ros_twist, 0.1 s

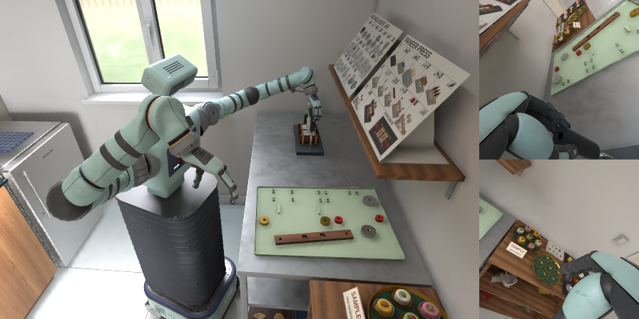R 455 -326 437, 0 0 -100, 100 0 0, 81, tips 13 -10 103, 18 89 104, 3 90 105. L 468 564 203, 1 -1 -100, -78 63 -1, 16, tips 13 -26 104, 20 -54 105, 5 -55 105. Base. Camera 749 -751 874, -39 73 -57, 90 44 -4

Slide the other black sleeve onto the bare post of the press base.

right_twist: {linear: {x: 0.000, y: 0.000, z: 0.000}, angular: {x: 0.00, y: 0.00, z: 0.00}}
right_gripper: {position: 0.081}
right_thumb: {thumb_x: 0.000, thumb_y: 0.000, thumb_z: 0.000}
right_index: {index_x: 0.000, index_y: 0.000, index_z: 0.000}
right_middle: {middle_x: 0.000, middle_y: 0.000, middle_z: 0.000}
left_twist: {linear: {x: -0.003, y: 0.004, z: -0.040}, angular: {x: 0.00, y: 0.00, z: 0.00}}
left_gripper: {position: 0.002}
left_thumb: {thumb_x: 0.000, thumb_y: 0.000, thumb_z: 0.000}
left_index: {index_x: 0.000, index_y: 0.000, index_z: 0.000}
left_middle: {middle_x: 0.000, middle_y: 0.000, middle_z: 0.000}
cmd_vel: {linear: {x: 0.000, y: 0.000}, angular: {z: 0.00}}
